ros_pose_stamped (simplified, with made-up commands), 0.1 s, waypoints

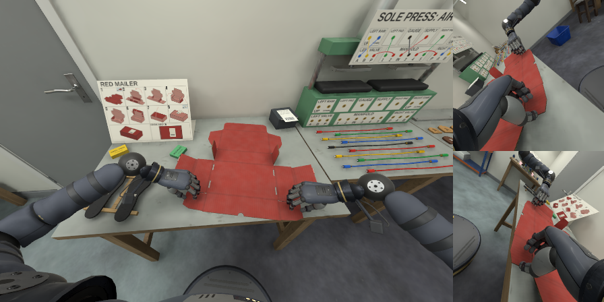R 381 -217 22, 2 23 -97, 9 97 24, 27, tips 15 24 125, 21 65 125, 4 66 125, -12 66 122, -28 68 109. L 386 173 22, 2 -23 -97, -7 97 -23, 27, tips 14 -24 125, 21 -66 125, 4 -65 126, -12 -66 122, -28 -68 109. Base. Head 6 46. Camera 130 8 544, 69 7 -72, 10 -99 0
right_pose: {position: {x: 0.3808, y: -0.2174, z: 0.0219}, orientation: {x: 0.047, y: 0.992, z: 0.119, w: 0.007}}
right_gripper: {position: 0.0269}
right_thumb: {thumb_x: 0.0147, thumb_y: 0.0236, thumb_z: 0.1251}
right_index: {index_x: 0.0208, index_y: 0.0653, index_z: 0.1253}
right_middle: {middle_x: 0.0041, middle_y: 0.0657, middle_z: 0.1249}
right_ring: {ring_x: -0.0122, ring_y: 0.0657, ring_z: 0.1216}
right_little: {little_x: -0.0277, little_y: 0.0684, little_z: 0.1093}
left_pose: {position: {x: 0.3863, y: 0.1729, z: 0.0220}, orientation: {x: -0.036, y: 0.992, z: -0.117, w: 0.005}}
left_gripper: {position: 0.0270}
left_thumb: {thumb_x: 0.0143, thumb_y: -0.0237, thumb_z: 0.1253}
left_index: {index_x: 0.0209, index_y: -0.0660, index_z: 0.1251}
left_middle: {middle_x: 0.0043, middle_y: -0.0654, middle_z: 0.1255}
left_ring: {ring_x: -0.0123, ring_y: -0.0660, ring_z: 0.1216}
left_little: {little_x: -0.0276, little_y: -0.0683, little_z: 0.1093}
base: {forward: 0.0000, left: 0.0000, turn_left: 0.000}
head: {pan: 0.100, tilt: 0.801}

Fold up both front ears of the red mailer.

right_pose: {position: {x: 0.3808, y: -0.2163, z: 0.0258}, orientation: {x: 0.049, y: 0.991, z: 0.127, w: 0.005}}
right_gripper: {position: 0.0120}
right_thumb: {thumb_x: 0.0157, thumb_y: 0.0326, thumb_z: 0.1241}
right_index: {index_x: 0.0208, index_y: 0.0659, index_z: 0.1250}
right_middle: {middle_x: 0.0041, middle_y: 0.0640, middle_z: 0.1246}
right_ring: {ring_x: -0.0122, ring_y: 0.0664, ring_z: 0.1217}
right_little: {little_x: -0.0275, little_y: 0.0684, little_z: 0.1093}
left_pose: {position: {x: 0.3865, y: 0.1717, z: 0.0249}, orientation: {x: -0.040, y: 0.991, z: -0.127, w: 0.005}}
left_gripper: {position: 0.0117}
left_thumb: {thumb_x: 0.0153, thumb_y: -0.0317, thumb_z: 0.1243}
left_ring: {ring_x: -0.0124, ring_y: -0.0668, ring_z: 0.1216}
left_little: {little_x: -0.0274, little_y: -0.0685, little_z: 0.1092}
base: {forward: 0.0001, left: 0.0000, turn_left: 0.000}
head: {pan: 0.097, tilt: 0.802}
